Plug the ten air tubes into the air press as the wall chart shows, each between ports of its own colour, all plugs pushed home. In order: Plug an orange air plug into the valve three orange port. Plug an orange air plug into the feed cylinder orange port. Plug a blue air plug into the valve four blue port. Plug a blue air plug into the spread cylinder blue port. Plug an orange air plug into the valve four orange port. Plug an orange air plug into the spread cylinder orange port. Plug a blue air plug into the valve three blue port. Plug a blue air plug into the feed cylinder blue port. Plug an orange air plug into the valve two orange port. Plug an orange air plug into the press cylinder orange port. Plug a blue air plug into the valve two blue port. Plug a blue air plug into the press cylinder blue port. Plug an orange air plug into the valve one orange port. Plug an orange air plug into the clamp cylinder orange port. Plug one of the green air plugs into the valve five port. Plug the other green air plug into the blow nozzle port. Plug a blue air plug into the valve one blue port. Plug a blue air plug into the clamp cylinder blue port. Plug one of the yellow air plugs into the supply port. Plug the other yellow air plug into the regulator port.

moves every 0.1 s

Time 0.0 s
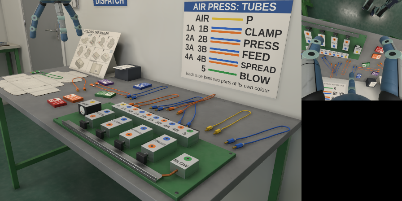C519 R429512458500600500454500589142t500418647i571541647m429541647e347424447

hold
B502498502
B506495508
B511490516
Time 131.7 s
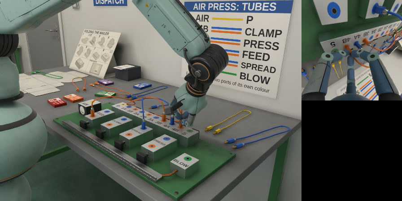C519 R525574442485580558482440578006t500485647i508501643m491502643e470468423

Ri485498491
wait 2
R499503502
R498505503
R499508502
R500511501
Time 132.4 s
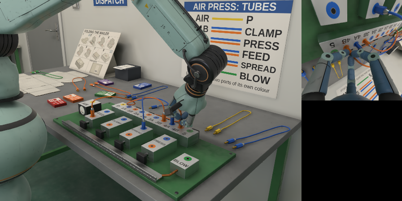C519 R524575443485580559482440578006t500485647i508502643m492503642e470469423

R500512500499500501500
R500512500
R500509502i485495491m515494491
R500509504i485495491
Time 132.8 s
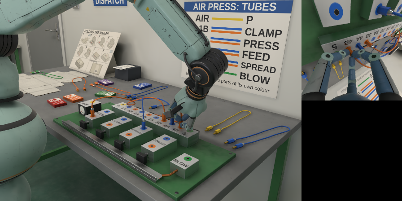C519 R525576443485580558482440578007t500485647i509505643m492505642e471470423

R497510503m514494492
R495510501m514494492
R497510500
R499510500
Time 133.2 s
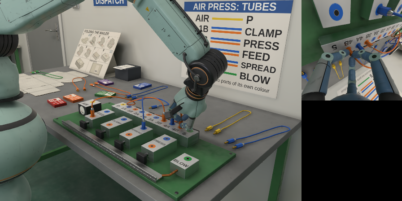C519 R525577442485580558482440578008t500485647i508506642m491506642e471470423

hold
hold
R499503501t500494500i507503503m494502504
R499498501i513505505m487504506
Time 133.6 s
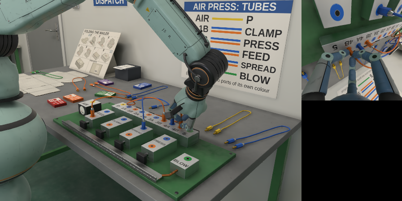C519 R525577442485580558483440578010t500484647i509506643m491507643e471470423

R499497501i515506506m486506506
R500497500i510504503m489505503
R500497499i502501500m498501500
R501496497i498499499m502499499
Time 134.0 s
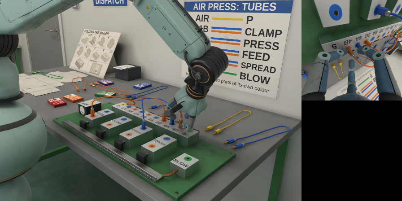C519 R524575442484580558483440578031t500479647i521512648m478512648e470469423

R502491494i497499499
R503485491m503499499
R503477488
R503471488500500501500
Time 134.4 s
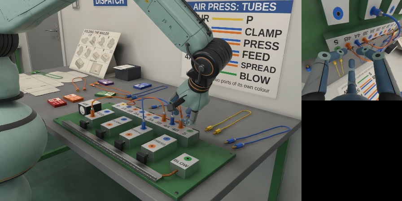C519 R526569438485580558483440578027t500479647i519511647m481511647e469466421

R500464496496502505500
R496460509491505509500
R488470526489507511500
R482484538488507511500
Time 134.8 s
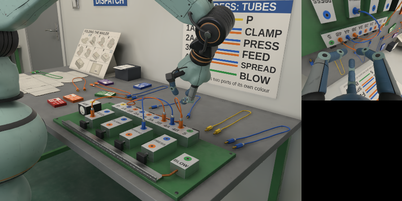C519 R523554442479584550495448585027t500479647i519511647m482511647e463457427

R481493542487507511500
R481496541487508511500
R481498539487508510500
R482499538487508509500
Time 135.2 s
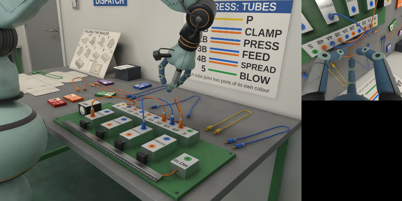C519 R514552460470589536513467593027t500479647i519511647m482511647e459451440

R483499538486508509500
R483500537486508509500
R483500536486509508500
R484500533487508506500
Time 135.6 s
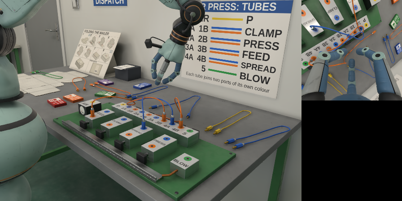C519 R506551476462590520528490595027t500479647i519511647m482511647e456450452

R491500520492505504500
R497500506
hold
hold
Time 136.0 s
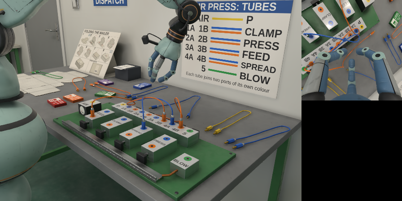C519 R504551481460590515533498595027t500479647i519511647m482511647e455451456

R499489503499503501500
R497479506498508502500
R492479512497512503500
R487486518496515505500
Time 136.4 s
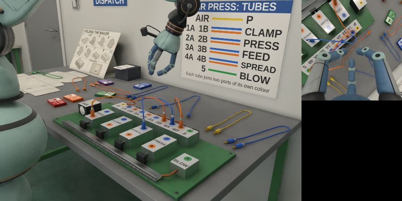C519 R502545484459590517543502590027t500479647i519511647m482511647e453448456

R487491521495516505500
R487495521495516505500
R487497520495516506500
R487498519495515506500
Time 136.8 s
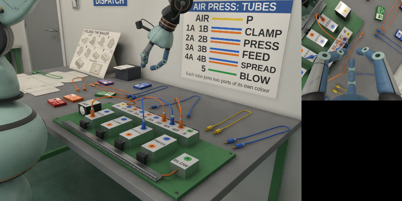C519 R496542493457588520563513577027t500479647i519511647m482511647e449446459

R487499519495516506500
R488500519495516506500
R488502518495516506500
R488503517494515506500
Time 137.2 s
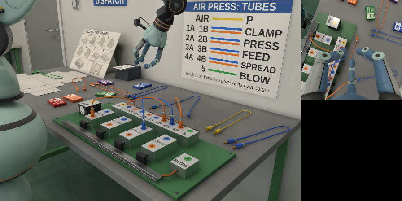C519 R490542501454586524578525558027t500479647i519511647m482511647e448445462

R489505517494515506500
R490508517495515506500
R490510515495515507500
R491512513494515507500
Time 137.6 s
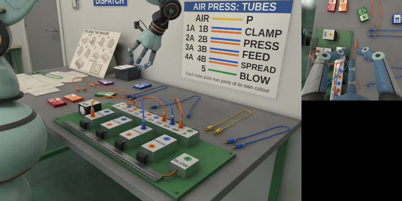C519 R485545509452583527585538536027t500479647i519511647m482511647e448447465

R492514512494515507500
R492517511494515507500
R494519509494515506500
R495519507494515507500
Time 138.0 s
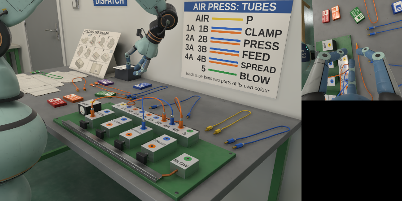C519 R482552514450581530586549512027t500479647i519511647m482511647e450450467

R496520506494515507500
R497522505494514507500
R497523504494514507500
R498524503493514508500
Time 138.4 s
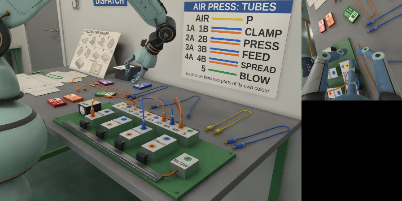C519 R481562516448578534580559488027t500479647i519511647m482511647e453455469

R498525502493514508500
R499527502493514507500
R500528501493514508500
R500529500494513508500
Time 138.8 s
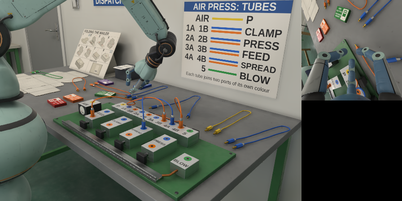C519 R480573517446575537567566465027t500479647i519511647m482511647e459464471

R500529499496509505500
R500526499498504501500
R500514500
R499504500
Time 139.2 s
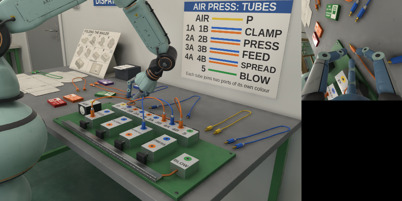C519 R480584517445574539561567457027t500479647i519511647m482511647e463471472

R500500500500500500500
hold
hold
R495506504502500502500
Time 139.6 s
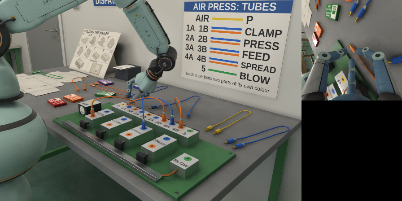C519 R480584517445574539561567457027t500479647i519511647m482511647e463471472

R491512507504499505500
R493515506503499505500
R496514504502499503500
R497512502
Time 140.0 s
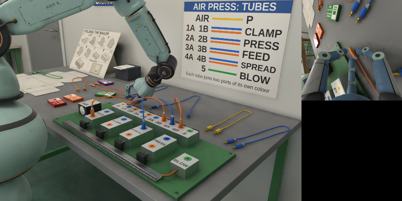C519 R477589520440569541557572461027t500479647i519511647m482511647e465478474

R497509501501500501500
R498507501
R499507501
R499506501
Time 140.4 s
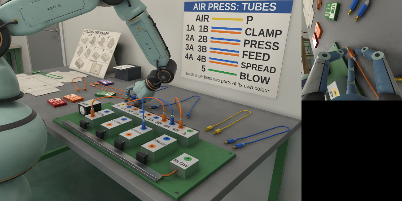C519 R477592520440568541556573462024t500479647i518507645m482507645e466480474

Ri500505502m499505502
Ri501506502
Ri501507502m499507502
Rt500506500i491499501m509499501
Ri486496495m514496495
hold
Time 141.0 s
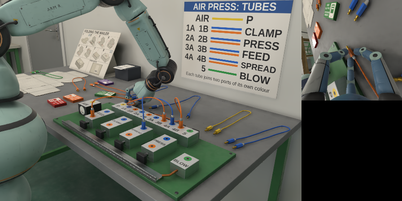C519 R476592520440568541556573462014t500483647i513504646m487504646e466480474

Ri494500497m506500497
Ri496503500m505503500
Ri497504501m504503501
Ri498504501m504503500
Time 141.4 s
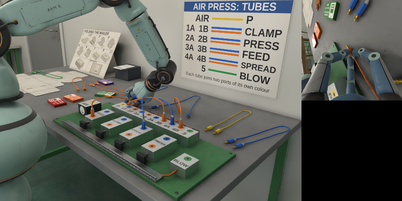C519 R476593520440568541556573462011t500485647i512503645m488503645e466481475

hold
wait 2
R500496500
R500489500
R500481501i495500499m505500499
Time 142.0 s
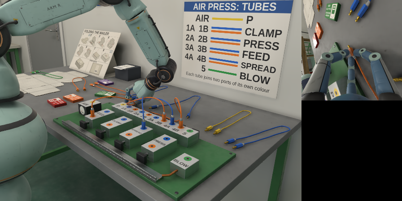C519 R476591520440568541556573462012t500485647i513507646m488505645e466479474

R500478500i492497497m507498498
R499486500i490496496m508497497
Ri490496496m510497496
R500500500i492498497m509498496
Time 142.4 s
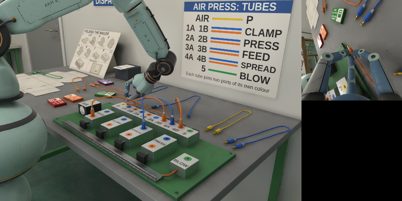C519 R476584520440568541556573461009t500485647i510505646m490504646e464474474

Ri491499497m511499496
hold
Ri490496495m511496494
Ri485493491m515493491
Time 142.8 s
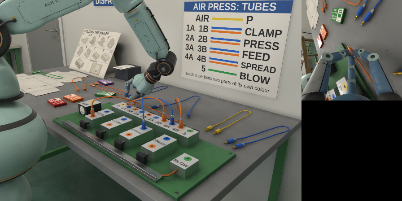C519 R476584520440568541556573462009t500485647i510505646m490504646e464474474

hold
Rm515495491
Ri485498492m515498492
hold
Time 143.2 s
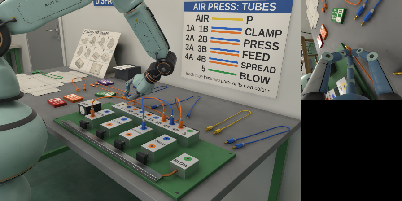C519 R476584520440568541556573462007t500485647i510501645m490500645e464474474

hold
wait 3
R500490500499498497500
R500481500499496493500
R499481501498493490500
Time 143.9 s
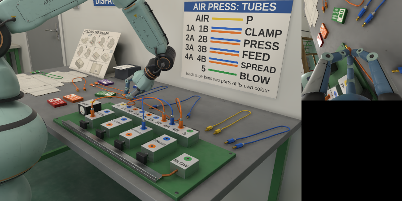C519 R476580520442572539561570463007t500485647i510501645m490500645e461469474

R500485501497490488500
R500487501497488487500
R499488501497488486500
R499488501497488486500
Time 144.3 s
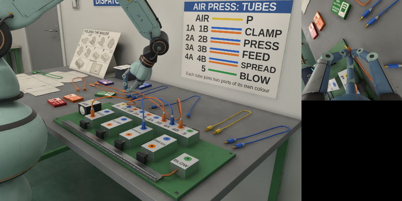C519 R476575520452583527579555471007t500485647i510501645m490500645e454460476

R499488501497488487500
R499488501498488487500
R500488501498488487500
R499489501498488487500
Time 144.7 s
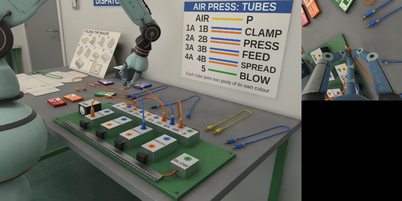C519 R476570520466593517592536486007t500485647i510501645m490500645e445451477

R499490501498488487500
R498489501498487487500
R498489500498487488500
R499489499499487488500
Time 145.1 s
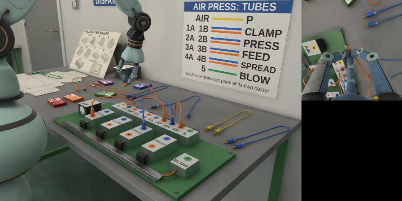C519 R476565520482598509598517504007t500485647i510501645m490500645e437444476

R499490499499487488500
R499490497499486488500
R499490496499486488500
R499491495499487488500
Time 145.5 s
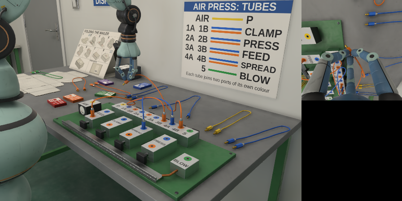C519 R476561519499600506597499524007t500485647i510501645m490500645e429438474

R499492494499486489500
R499492493499486489500
R500493492499486489500
R500493491499486489500
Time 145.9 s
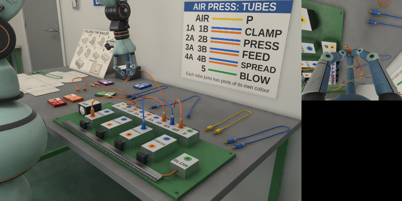C519 R477558516515599507588484544007t500485647i510501645m490500645e423433471

R500494490500485490500
R499495489500485490500
R500495488500485490500
R500495489500485491500
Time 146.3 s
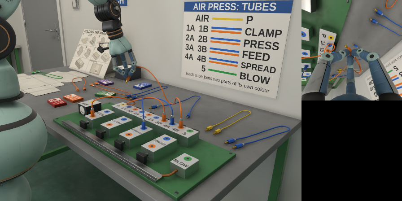C519 R477555511528595512572471563007t500485647i510501645m490500645e418429466

R500496488500485492500
R500496487501485492500
R501496486501485492500
R500497485501484492500
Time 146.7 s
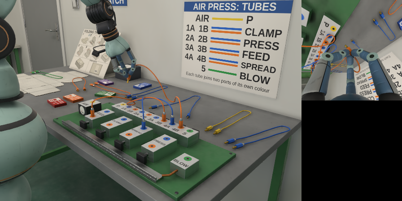C519 R477553506537591520551462577007t500485647i510501645m490500645e415426461

R500498484502484493500
R501497484502484493500
R502497482503483494500
R502498481504483495500
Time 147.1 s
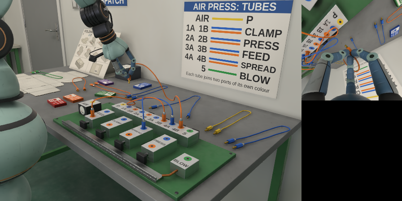C519 R478552499539586533525455586007t500485647i510501645m490500645e414424456

R501499480504484496500
R502499479505484497500
R502499478505483498500
R502500477506483499500
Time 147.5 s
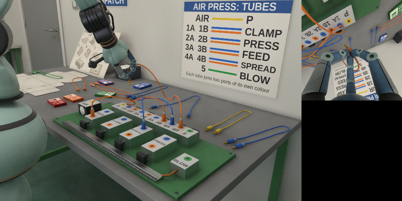C519 R478551490533581549501448586007t500485647i510501645m490500645e417424451

R503500476507483500500
R503500476507484500500
R503501476508484501500
R503501477508484502500
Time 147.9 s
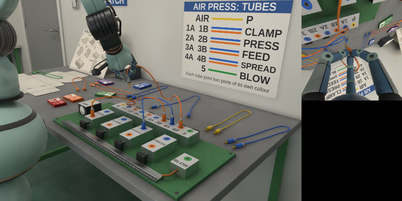C519 R479551480518575564480439577007t500485647i510501645m490500645e428428444

R503501475507484502500
R503500472506487502500
R503500467505492502500
R503501460503502502500
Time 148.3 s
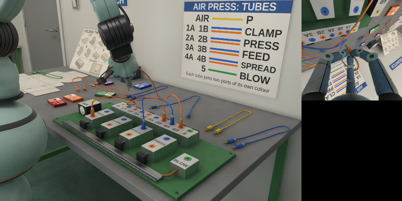C519 R480551467503569573468432566007t500485647i510501645m490500645e438433435

R503502453500512502500
R502504450500516503500
R502507450500517503500
R504512452500515503500
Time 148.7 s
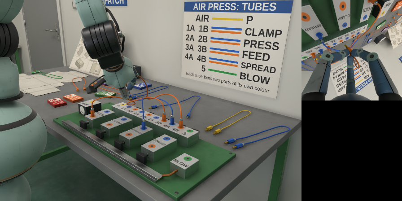C519 R481553445516568572485430570007t500485647i510501645m490500645e438434423

R504517455501513504500
R503524465502510505500
R502528478502507505500
R501528490502504505500
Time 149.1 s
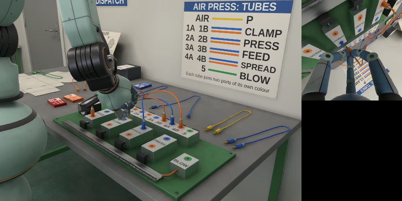C519 R482563430522567571501427568007t500485647i510501645m490500645e445441410

R501524497501501505500
R500513500
R500504500
hold
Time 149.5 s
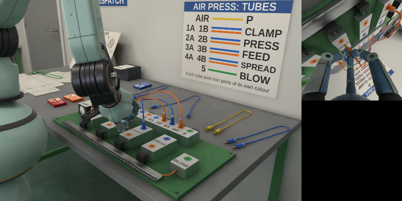C519 R483569429520567572505426567007t500485647i510501645m490500645e449447407

hold
R501504500502500499500
R501509499504500497500
R501509498503500498500
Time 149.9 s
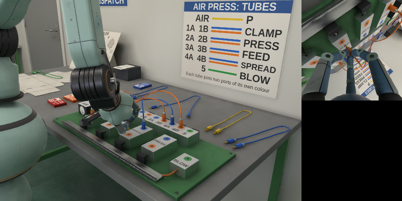C519 R483571429521565573503424565007t500485647i510501645m490500645e451449405

R500507499
R500505500
R500504500
R500505500497500501500
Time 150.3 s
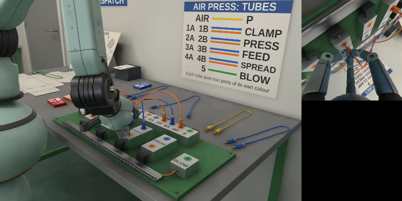C519 R483574428521564574503424565007t500485647i510501645m490500645e453452403

R500505500494500502500
R500504500491500502500
R500504500489500503500
R500504500488500504500
